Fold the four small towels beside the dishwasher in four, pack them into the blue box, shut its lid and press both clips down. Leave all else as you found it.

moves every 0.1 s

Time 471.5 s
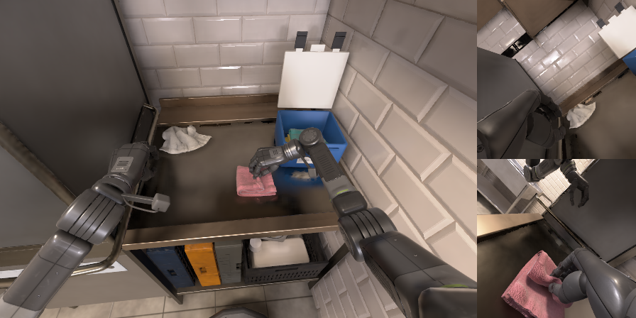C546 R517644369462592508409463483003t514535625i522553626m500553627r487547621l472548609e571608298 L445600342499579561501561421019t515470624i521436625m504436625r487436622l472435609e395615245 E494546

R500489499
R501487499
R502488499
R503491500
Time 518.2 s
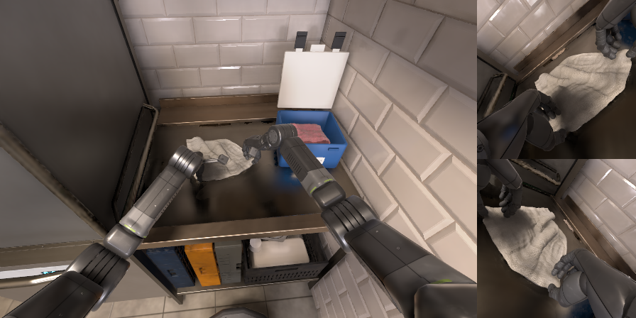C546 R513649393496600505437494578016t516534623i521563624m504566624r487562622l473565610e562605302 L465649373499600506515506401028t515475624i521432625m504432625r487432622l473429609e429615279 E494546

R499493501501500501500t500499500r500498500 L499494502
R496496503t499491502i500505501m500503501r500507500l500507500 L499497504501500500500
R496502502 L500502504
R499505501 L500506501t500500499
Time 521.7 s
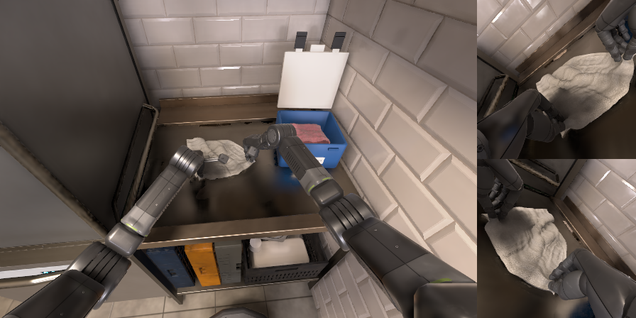C546 R512649395495600505437493578000t516538625i522553627m502548626r487547621l472549609e561604303 L465649376499600508515508402000t517463625i521448626m508450626r487453622l472451610e430615280 E494546

hold
hold
Le512507495
Le521511492
Le523511491
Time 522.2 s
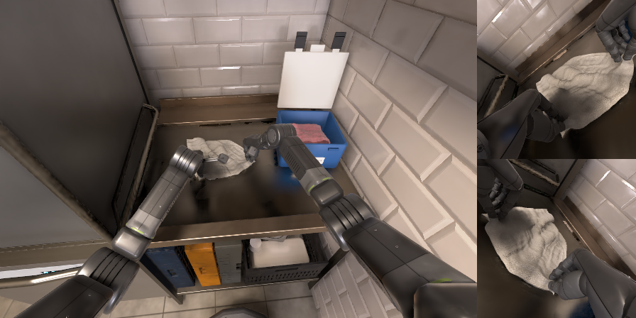C546 R512649395495600505437493578000t516538625i522553627m502548626r487547621l472549609e561604303 L465649376499600507515507401000t517463625i521448626m508450626r487453622l472451610e434617278 E494546

Le521508493
hold
hold
hold
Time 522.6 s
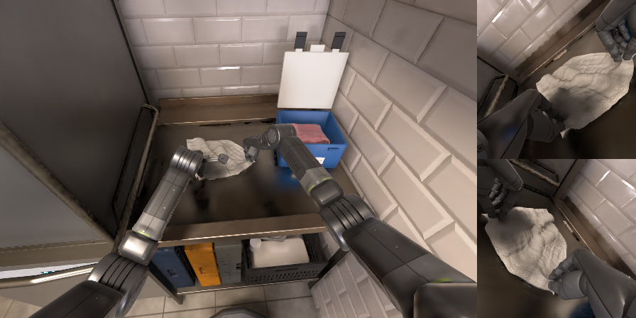C546 R512649395495600505437493578000t516538625i522553627m502548626r487547621l472549609e560604303 L465649376499600507515508401000t517463625i521448626m508450626r487453622l472451610e439619276 E494546

R502492498500502500500 L499493500500501500500e495498503
R504481497500505501500 L500483501500502499500e487493508
R506470496500508502500 L500471503501503499500e480487513
R507464494501509502500 L500464503502504499500e476482516
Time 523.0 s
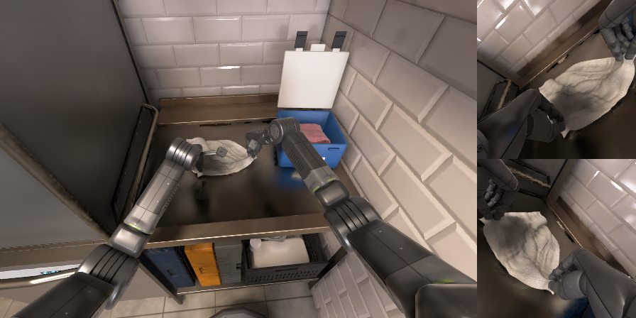C546 R514640393494600506444492583000t516538625i522553627m502548626r487547621l472549609e563605301 L465640376500600508512508401000t517463625i521448626m508450626r487453622l472451610e434616279 E494546

R507462493501509502500 L500461502502504499500e475479516
R507462492502508502500 L501462502503503499500e477479515
R507463492502508502500 L501463502503503498500e485483512
R507463491502508502500 L501463501503503498500
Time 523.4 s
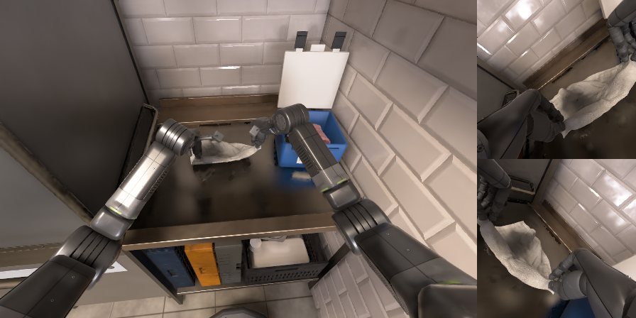C546 R517624390492599510456488589000t516539625i522553627m502548626r487547621l472549609e568606300 L465624378502599513507512401000t517463625i521448626m508450626r487453622l472451610e425608285 E494546

R507462491502508503500 L501462501503504499500
R506463490502508503500e508496502 L501463499503504499500
R506463489503507502500 L501462497504503499500
R505464487503506502500 L501464494504502499500
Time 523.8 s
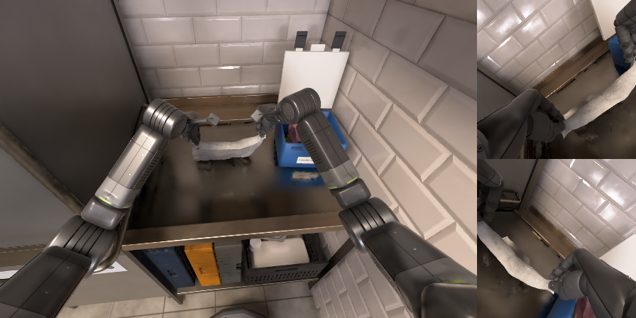C546 R520608386489598515467482593000t516539625i522553627m502548626r487547621l472549609e571604301 L466608378504598518503518402000t518463625i521448626m508450626r487453622l472451610e424603288 E494546

R504465485502505502500 L501465491503502499500
R503465483502505502500 L501465488503502499500
R503466483503504501500 L501465486503502499500
R503466482503504501500 L501466484503502499500
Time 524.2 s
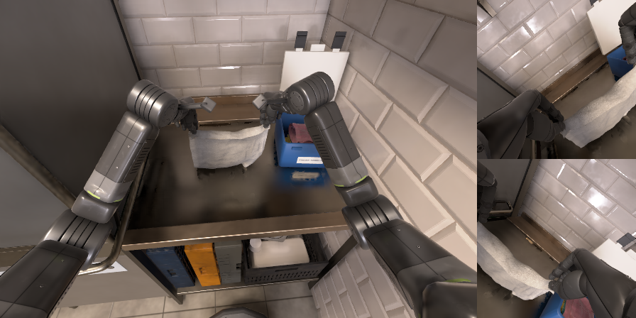C546 R522593380488597520474477594000t516539625i522553627m502548626r487547621l472549609e573603302 L467593373507597522500522403000t518463625i521447626m508450626r487453622l472451610e422600291 E494546

R502470479503504502500 L501470482503502499500
R502474476503504502500 L501475479504501500500
R503481471503502501500 L502482473503501500500e492500497
R503488467502500501500 L503488468503500499500
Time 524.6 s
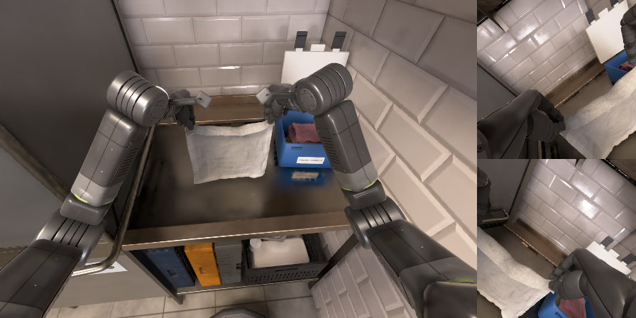C546 R523583369486596525479472594000t516539625i522554627m502548626r487547621l472549609e574603302 L467584363508596527498528404000t518463625i521447626m508450626r487453622l472451610e420599291 E494546

R504494464502500501500 L503493464503500499500
R504497463503500501500 L503497463503500499500
R504498461503500501500 L504498461503500499500
R503498463502500502500 L504498463502500499500
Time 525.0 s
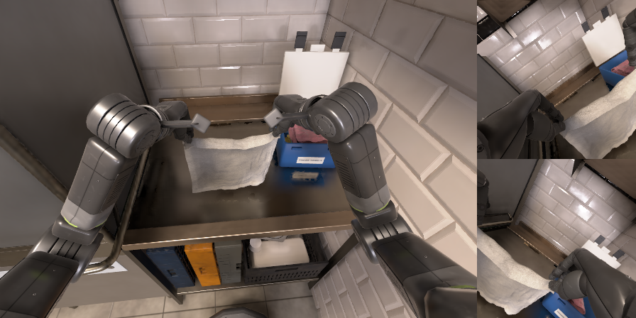C546 R525582353484594530480467592000t516539625i522554627m502548626r487547621l472549609e577608296 L469582347509594533499533406000t518463625i521447626m508450626r487453622l472451610e418603286 E494546

R503498471502500501500 L502498471502500500500
R502499481 L501499481501500500500
R500499491500500500500 L501500491
hold
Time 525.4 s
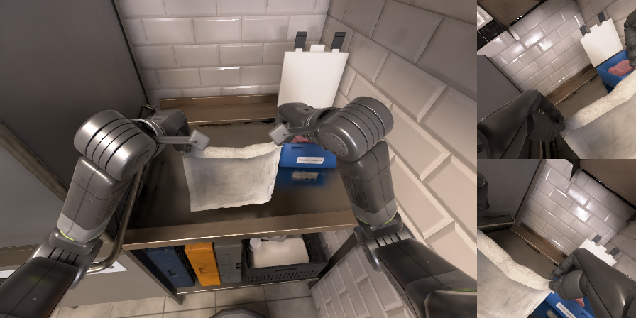C546 R525582346484594531480466592000t516539625i522554627m502548626r487547621l472549609e579610294 L470582341509594534499534406000t518462625i521447626m508450626r487453622l472451610e417605284 E494546

hold
hold
R500499499
hold
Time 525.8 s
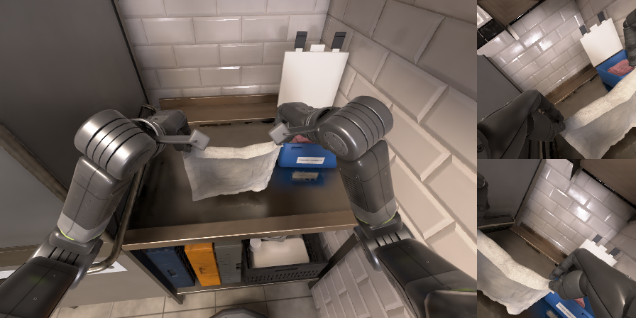C546 R525582347484594531480466592000t516539625i522554627m502548626r487547621l472549609e579610294 L470582341509594534499534406000t518463625i521447626m508450626r487453622l472451610e417605284 E494546

L499498498
hold
hold
hold
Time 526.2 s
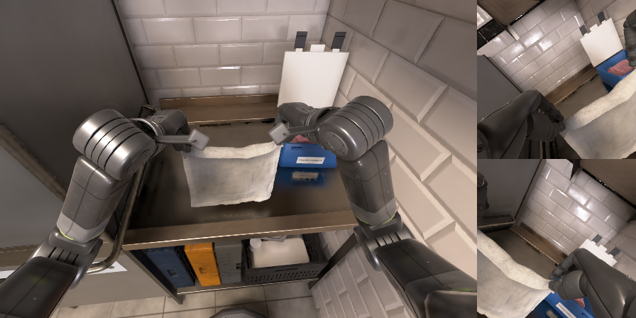C546 R525582347484594531480466592000t516539625i522554627m502548626r487547621l472549609e579610294 L470582340509594534499534406000t518463625i521447626m508450626r487453622l472451610e417605284 E494546

hold
hold
hold
hold
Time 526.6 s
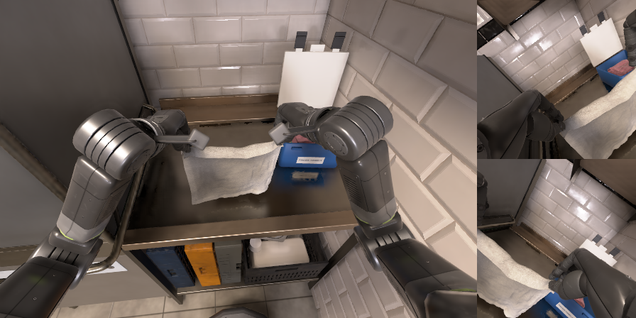C546 R525582347484594531480466592000t516539625i522554627m502548626r487547621l472549609e579610294 L470582340509594534499534406000t518463625i521447626m508450626r487453622l472451610e417605284 E494546

hold
hold
hold
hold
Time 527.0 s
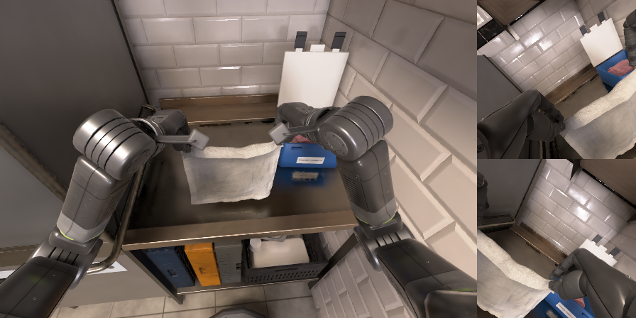C546 R525582347484594531480466592000t516539625i522554627m502548626r487547621l472549609e579610294 L470582340509594534499534406000t518463625i521447626m508450626r487453622l472451610e417605284 E494546

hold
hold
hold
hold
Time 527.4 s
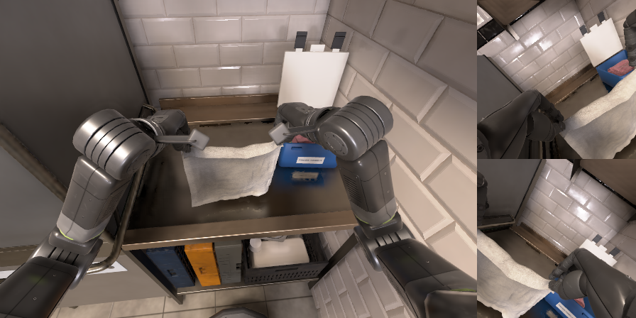C546 R525582347484594531480466592000t516539625i522554627m502548626r487547621l472549609e579610294 L470582340509594534499534406000t518463625i521447626m508450626r487453622l472451610e417605284 E494546

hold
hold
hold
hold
